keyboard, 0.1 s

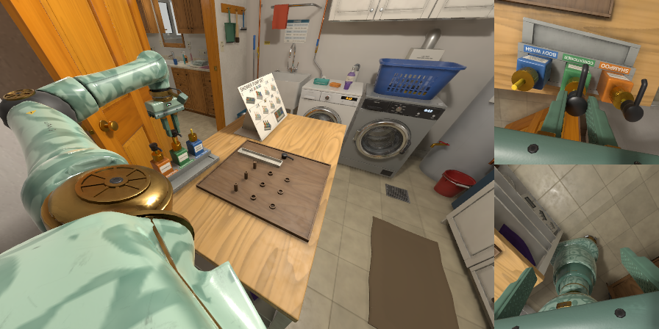R 352 223 21, 0 100 0, 58 0 -82, 110. L -280 298 564, 0 100 -1, -58 -1 -82, 25. Base. Head 55 39. Camera 483, 0 63 78, 100 0 0

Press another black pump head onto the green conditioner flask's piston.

L> a1 f3 x10
